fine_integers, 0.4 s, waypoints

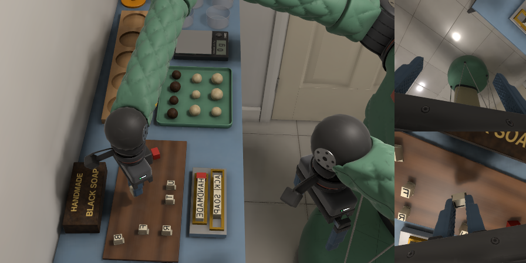R 860 -67 62, 0 0 -100, 18 -98 0, 17. L 595 242 250, 0 0 -100, 0 -100 0, 110. Camera 974 611 1038, -24 -61 -76, -93 36 1
86008,-6701,6182,31277,2862,-53,1685,59473,24171,25000,-31411,-13,38,11000

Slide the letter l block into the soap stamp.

79992,-6571,8018,30538,7288,-18,0,59471,24149,25032,-31423,-12,30,11000
